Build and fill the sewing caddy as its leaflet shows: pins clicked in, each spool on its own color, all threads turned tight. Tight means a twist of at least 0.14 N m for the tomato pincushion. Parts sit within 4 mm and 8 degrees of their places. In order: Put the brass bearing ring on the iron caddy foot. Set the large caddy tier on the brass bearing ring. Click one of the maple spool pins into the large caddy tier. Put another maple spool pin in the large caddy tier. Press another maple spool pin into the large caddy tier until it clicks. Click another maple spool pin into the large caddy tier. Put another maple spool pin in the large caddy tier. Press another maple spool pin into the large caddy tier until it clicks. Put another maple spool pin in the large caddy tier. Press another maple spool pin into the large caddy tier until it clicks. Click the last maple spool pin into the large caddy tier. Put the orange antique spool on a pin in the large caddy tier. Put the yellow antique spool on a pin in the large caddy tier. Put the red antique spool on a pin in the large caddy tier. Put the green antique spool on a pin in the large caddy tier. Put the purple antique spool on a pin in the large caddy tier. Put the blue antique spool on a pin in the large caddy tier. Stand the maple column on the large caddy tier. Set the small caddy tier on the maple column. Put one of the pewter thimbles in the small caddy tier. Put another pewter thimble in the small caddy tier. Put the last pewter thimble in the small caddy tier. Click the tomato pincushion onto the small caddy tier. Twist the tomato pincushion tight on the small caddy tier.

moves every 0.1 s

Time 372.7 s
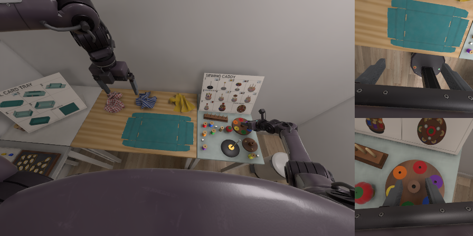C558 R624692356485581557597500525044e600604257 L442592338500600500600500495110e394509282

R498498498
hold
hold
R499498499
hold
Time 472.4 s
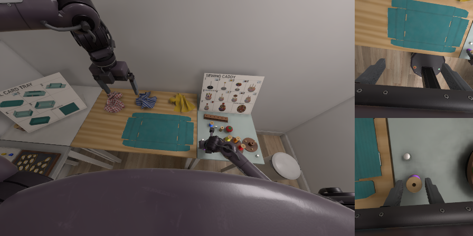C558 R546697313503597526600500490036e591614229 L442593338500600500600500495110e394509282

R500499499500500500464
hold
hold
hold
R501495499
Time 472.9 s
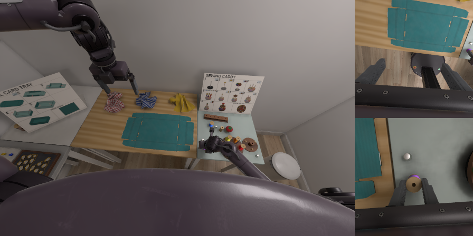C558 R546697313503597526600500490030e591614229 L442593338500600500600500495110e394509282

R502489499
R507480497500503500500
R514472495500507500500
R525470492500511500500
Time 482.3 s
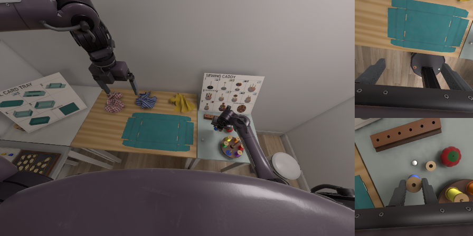C558 R570682342510597524592500461030e580619246 L442592338500600500600500495110e394509282

R515477455500511500500
R516478454500511500500e487505461
R515478454499512500500e481504463
R515478454499512500500e472503464
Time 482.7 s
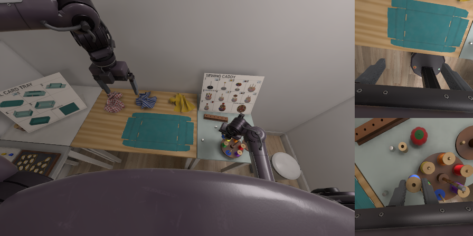C558 R576672322514597522584500446030e574621227 L442593338500600500600500495110e394509282

R515479454499510500500e466502466
R515483456499509500500e468500470
R513488461500507500500e473497474
R509496473500504500500
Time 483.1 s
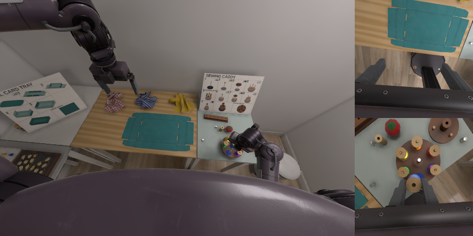C558 R582666305516596521577501436030e560621213 L442593338500600500600500495110e395509282

R505503485
hold
hold
R500500499
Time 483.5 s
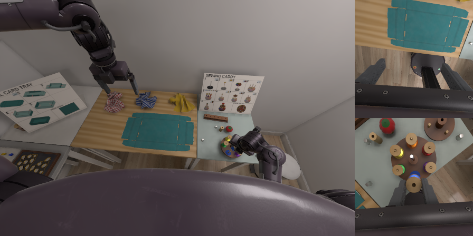C558 R583667303516597520577500436030e560620209 L442593338500600500600500495110e394509282

hold
hold
hold
R501509499
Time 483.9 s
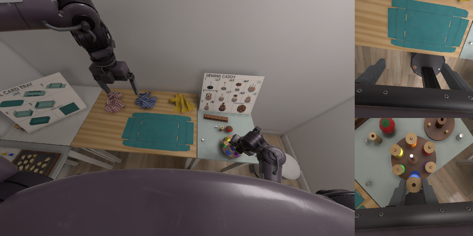C558 R583667303516597520577500436030e561619209 L442592338500600500600500495110e395509282

R501518499
R501519498
R501514498
R500511498
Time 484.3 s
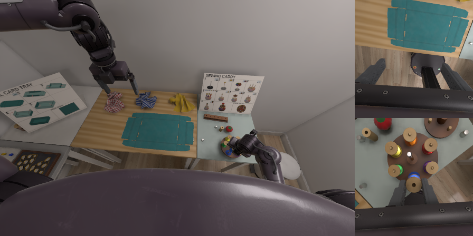C558 R583674302517597520577500436030e574616206 L442592338500600500600500495110e394509282

R499509499
R499505499
R500501499
hold
hold
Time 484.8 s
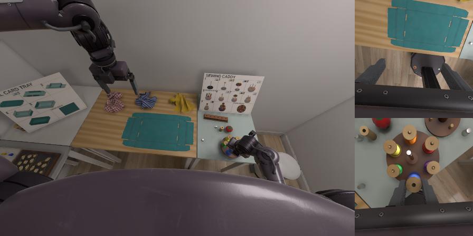C558 R583677302516597520577500436030e578614205 L442592338500600500600500495110e394509282

R500504499
R500509499
R500514499
R499517499
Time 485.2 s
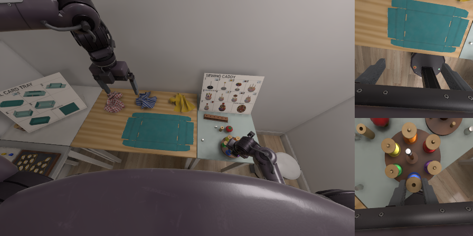C558 R583681302517597520577500436030e582613206 L442592338500600500600500495110e395509282

R499516499500500500500
R499512499500500500514
R499507499
R500504499
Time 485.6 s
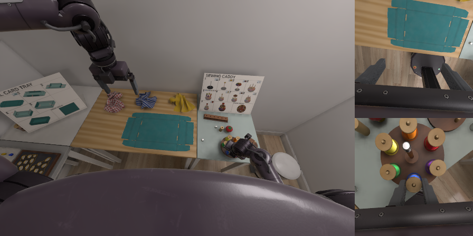C558 R582687302517597520577500436030e586611207 L442592338500600500600500495110e394509282

Re504499504
hold
hold
hold
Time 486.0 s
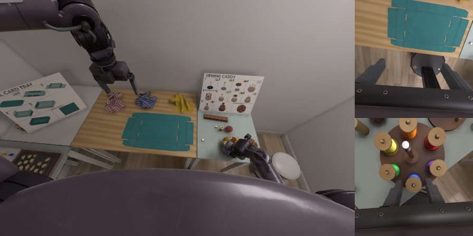C558 R582687302517597520577500436044e588611207 L442593338500600500600500495110e394509282

hold
hold
R500492499
R499484500500500500494
R495481505500501500500
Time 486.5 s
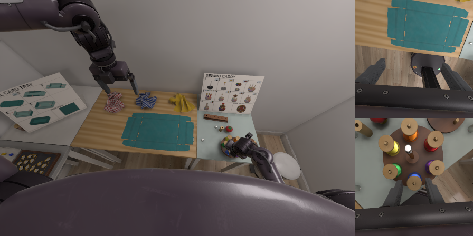C558 R582683303517597520576500436044e585612207 L442593338500600500600500495110e394509282

R490481512501503499500
R485488522501504499500
R484495532501506499500
R490499541502507499500
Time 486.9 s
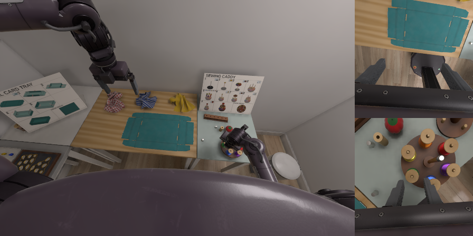C558 R576679315519596520571500430038e581617215 L442593339500600500600500495110e395509283

R499500545502508498500
R506500546502509498500
R509500545502509498500
R509504542502508498500
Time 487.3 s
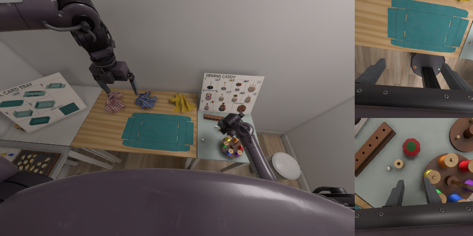C558 R579679335525595519561499421038e581619235 L442593338500600500600500495110e394509282

R509509538502507498500
R507516529502506499500
R505521519501504499500
R503518509501502499500
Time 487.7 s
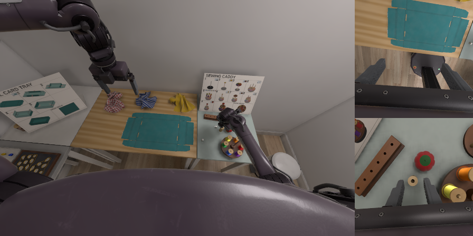C558 R582687347529594518554499416038e582617249 L442593338500600500600500495110e394509282

R501512503501501500500
R500506499
hold
hold
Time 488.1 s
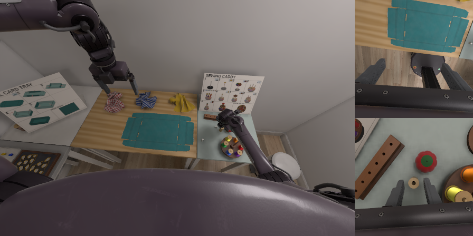C558 R582690347529594518554500416038e582617251 L442592338500600500600500495110e394509282

hold
R500504500e502498506
R500509500
R500514499
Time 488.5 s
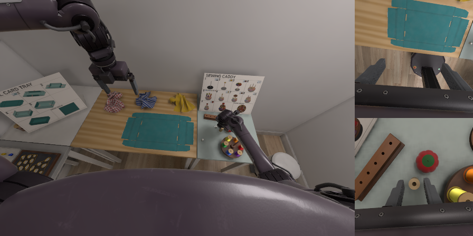C558 R582692347529594518554500416038e583616252 L442592338500600500600500495110e394509282

R500516499500500500462
R500512499
R500506499
hold
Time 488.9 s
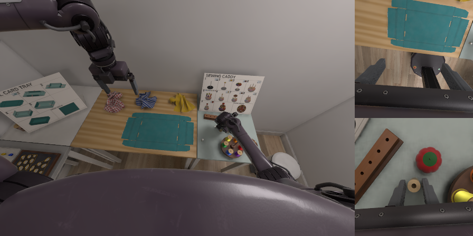C558 R582697347529594518554500416024e582616254 L442592338500600500600500495110e394509282

hold
hold
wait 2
R500495499
R500489499
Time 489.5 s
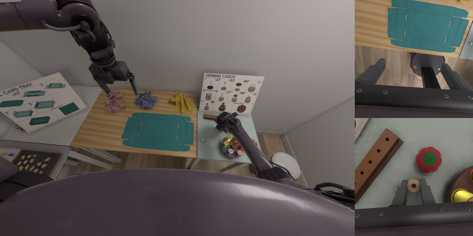C558 R582697347529594518554500416023e582616253 L442592338500600500600500495110e394509282

R500478498500499500500
R500468498500497500500
R502461493500494500500
R503456488500492500500
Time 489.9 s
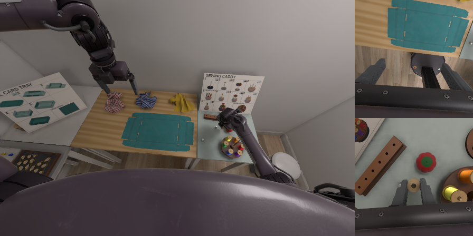C558 R582684346528594520558500419023e583617248 L442592338500600500600500495110e394509281

R505457481500491500500
R507461474500491500500
R509466467500490500500
R510470463499490500500
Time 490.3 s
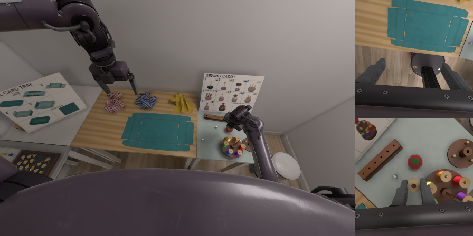C558 R585666336524594525570501428023e577620235 L442592338500600500600500495110e394509282

R510474461499491500500
R511476461500491500500
R510481463500493500500e457504486
R508487468499495500500e461501493
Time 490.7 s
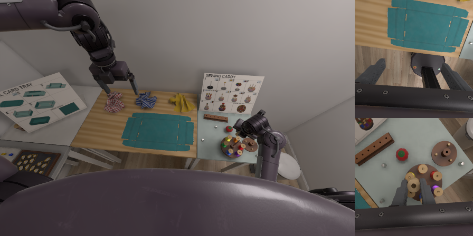C558 R590655319521594528578501438023e559623224 L442592338500600500600500495110e394509282

R506496478e478500494
R503502487e495500494
R502502494500499500500
hold
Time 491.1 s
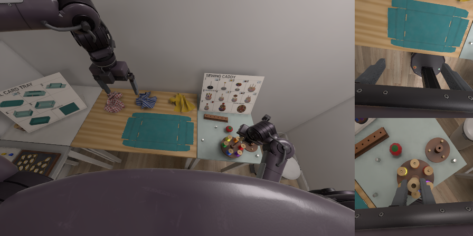C558 R592655313521594527580500440023e553623221 L442593338500600500600500495110e395509282

hold
hold
R499503500
R499507499
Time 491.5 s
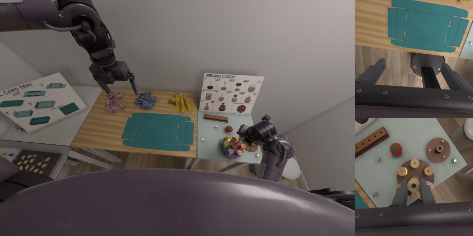C558 R591656313520594527580500440023e554623221 L442593338500600500600500495110e395509282

R500508499
R501507498
R500507499
R500508499
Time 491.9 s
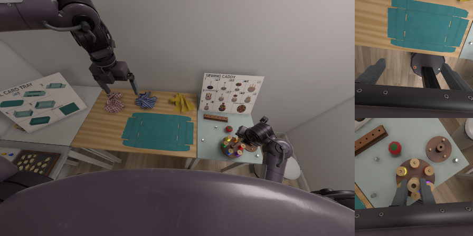C558 R591659313520594527580500440023e560622218 L442593338500600500600500495110e394509282

R500507499
R500506499
hold
hold
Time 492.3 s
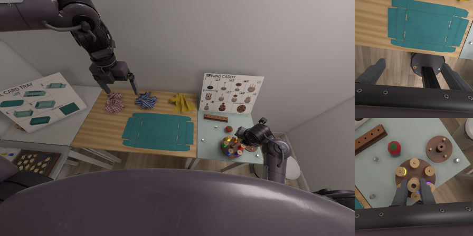C558 R592661313521594528580500440023e565621216 L442593338500600500600500495110e395509283

R500504499
hold
hold
R499502498
R499500498
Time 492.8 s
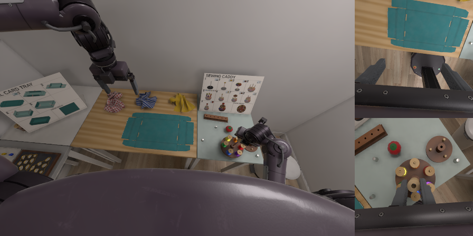C558 R591661313521594528580500440023e565621216 L442593339500600500600500495110e395509283

hold
hold
R500501499
R500501500
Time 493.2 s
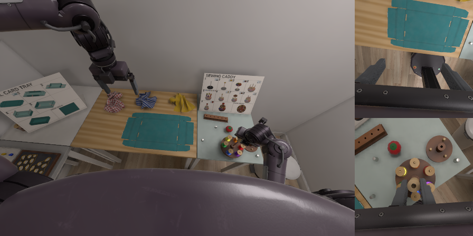C558 R591661313521594528580500440023e564621216 L442593338500600500600500495110e394509282

hold
R501501500
R500502500
R500503499
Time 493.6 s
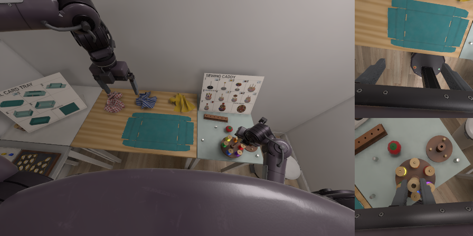C558 R592661313521594527580500440023e564621216 L442593339500600500600500495110e395509283

hold
hold
R499501499
R499499499
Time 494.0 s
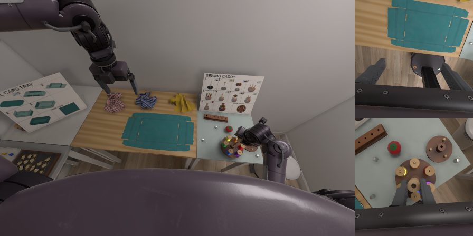C558 R591661313521594528580500440023e564621216 L442593339500600500600500495110e395509283

hold
R499500500
R499502499
R499503499
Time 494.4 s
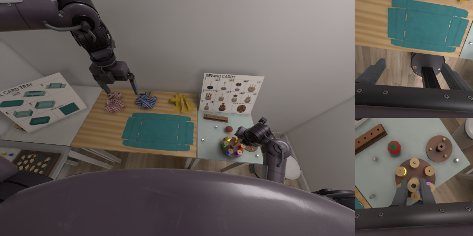C558 R591661313521594527580500440023e564621216 L442592338500600500600500495110e394509282

hold
hold
R500501499
R501499498
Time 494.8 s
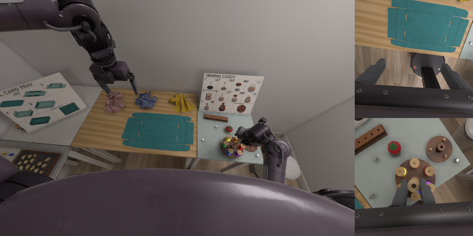C558 R591661313521594528580500440023e564621216 L442593339500600500600500495110e395509283

hold
R500500499
R500502499
R500503499
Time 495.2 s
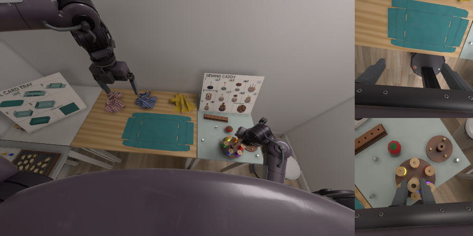C558 R592661313521594528580500440023e563621216 L442593338500600500600500495110e395509282

hold
hold
R500501499
R499499499
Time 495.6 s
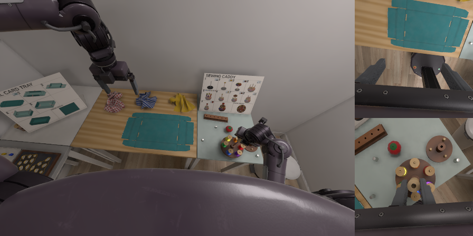C558 R591661313521594528580500440023e564621216 L442593339500600500600500495110e395509283

R499500499
hold
R499502499
R499503499
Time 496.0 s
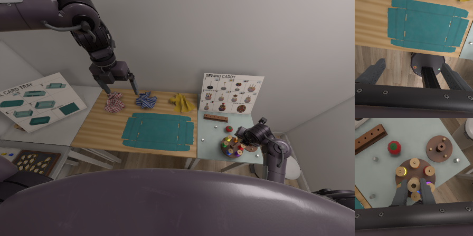C558 R591661313521594528580500440023e564621216 L442592338500600500600500495110e394509282

hold
hold
R500501499
R500499500
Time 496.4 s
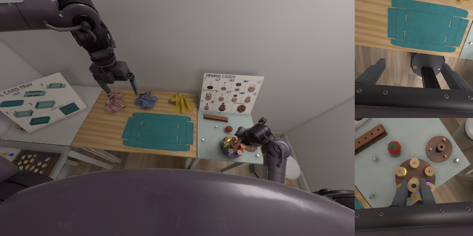C558 R591661313521594528580500440023e564621216 L442593339500600500600500495110e395509283

R500500500
hold
R500502499
R500503499
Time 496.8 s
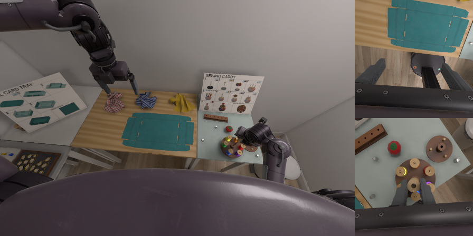C558 R591661313521594528580500440023e564621216 L442593338500600500600500495110e395509282

hold
hold
R500501499
R500499498
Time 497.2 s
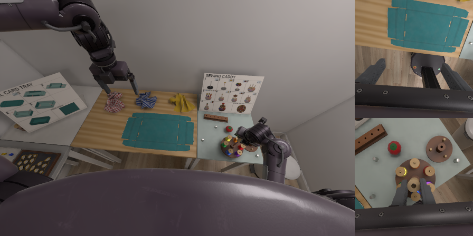C558 R591661313521594528580500440023e564621216 L442593339500600500600500495110e395509283

hold
R500500498
R500502498
R500503498
